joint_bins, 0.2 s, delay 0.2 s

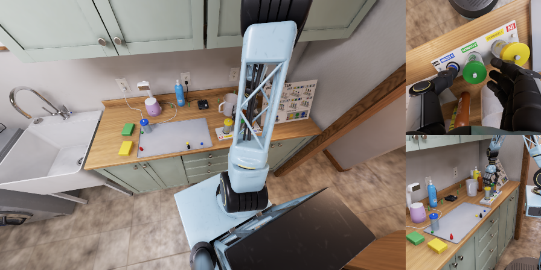R joints 19 23 -23 123 14 37 -102, 468 -333 1055, -1 0 -100, 63 78 -1, 72, tips 0 -48 176, 30 45 178, 0 47 178, -30 46 178. Torso joints 591. Camera 6 173 1732, 53 -24 -81, -41 -91 0

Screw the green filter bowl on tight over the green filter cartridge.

146 128 148 127 118 127 65 120 128 128 128 128 128 128 128 128 128 128 128 128 128
